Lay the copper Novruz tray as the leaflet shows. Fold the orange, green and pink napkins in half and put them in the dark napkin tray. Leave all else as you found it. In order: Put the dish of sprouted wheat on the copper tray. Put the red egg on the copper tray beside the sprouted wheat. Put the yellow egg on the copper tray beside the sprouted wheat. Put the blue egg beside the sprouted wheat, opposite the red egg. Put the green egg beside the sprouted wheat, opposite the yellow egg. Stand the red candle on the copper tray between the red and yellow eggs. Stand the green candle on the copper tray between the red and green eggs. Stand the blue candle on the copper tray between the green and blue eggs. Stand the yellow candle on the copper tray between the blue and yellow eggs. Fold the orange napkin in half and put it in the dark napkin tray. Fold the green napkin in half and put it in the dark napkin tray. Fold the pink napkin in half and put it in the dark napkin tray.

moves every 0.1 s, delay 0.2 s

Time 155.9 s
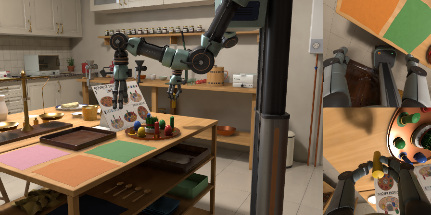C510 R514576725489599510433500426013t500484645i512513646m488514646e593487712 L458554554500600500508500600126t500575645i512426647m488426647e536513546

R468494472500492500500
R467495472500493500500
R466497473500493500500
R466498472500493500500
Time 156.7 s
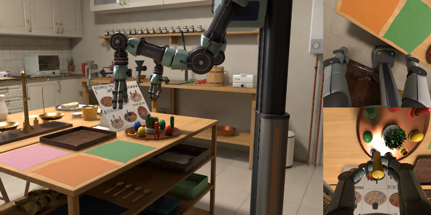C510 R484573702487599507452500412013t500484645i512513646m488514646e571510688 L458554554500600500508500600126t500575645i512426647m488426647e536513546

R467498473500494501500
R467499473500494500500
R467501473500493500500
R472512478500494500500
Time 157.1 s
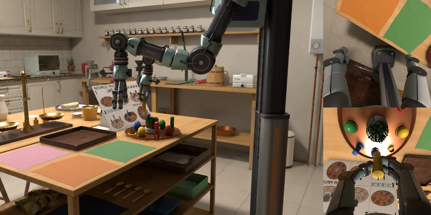C510 R470573691486599506461500408013t500484645i512513646m488514646e557513675 L458555554500600500508500600126t500575645i512426647m488426647e536513546

R478523482500496500500
R486533488
R494538494
R500537498
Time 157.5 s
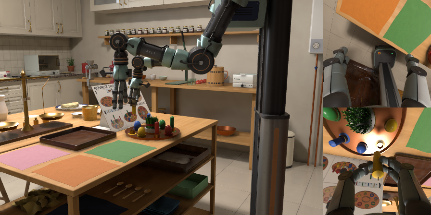C510 R457579681487599505469500405013t500484645i512513646m488514646e543511665 L458555554500600500508500600126t500575645i512426647m488426647e536513546

R501532499
R501521500
R502513500
hold
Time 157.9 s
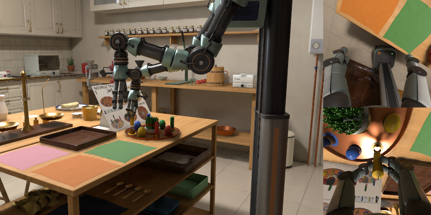C510 R455595679487599504469500405013t500484645i512513646m488514646e536508663 L458554554500600500508500600126t500575645i512426647m488426647e536513546

R501500499
hold
hold
R502498500
hold
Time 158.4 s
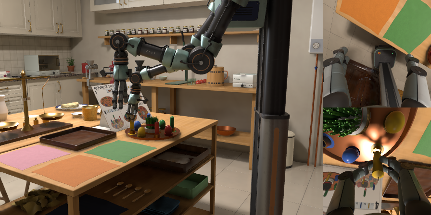C510 R455598679486599505469500405013t500484645i512513646m488514646e534507662 L458554554500600500508500600126t500575645i512426647m488426647e536513546

R502499500
R502500499
R502501499
R502502499
R501502499
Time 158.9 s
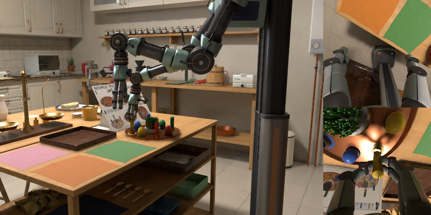C510 R455599679486599505469500405013t500484645i512513646m488514646e534507662 L458555554500600500508500600126t500575645i512426647m488426647e536513546

R501503499
R501503499
R501503499
R501503500
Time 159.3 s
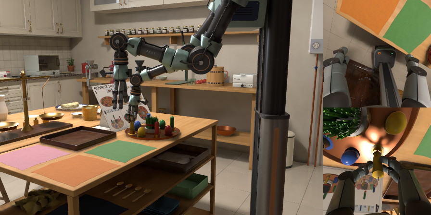C510 R455601679486599505469500405013t500484645i512513646m488514646e533506662 L458555554500600500508500600126t500575645i512426647m488426647e536513546

R501503500
R501502499
R501502499
R502503499
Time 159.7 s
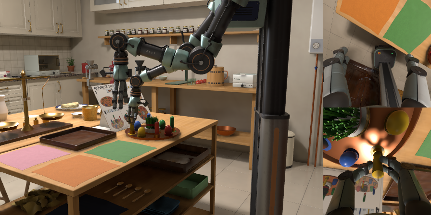C510 R455603679486599505469500405013t500484645i512513646m488514646e531505662 L458555554500600500508500600126t500575645i512426647m488426647e536513546

R502503499
R501503499
R501502500
R502502500
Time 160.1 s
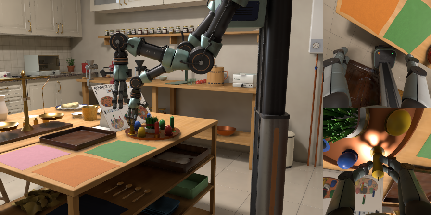C510 R455605679486599505469500405013t500484645i512513646m488514646e529504662 L458555554500600500508500600126t500575645i512426647m488426647e536513546

R502501499
R502498499
hold
hold
